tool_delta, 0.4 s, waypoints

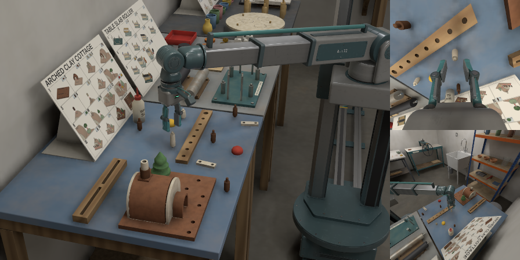R -77 853 1473, 0 100 0, -71 0 -70, 37. Base. Camera 942, 0 51 86, 100 0 0

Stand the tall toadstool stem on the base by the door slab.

R500499555
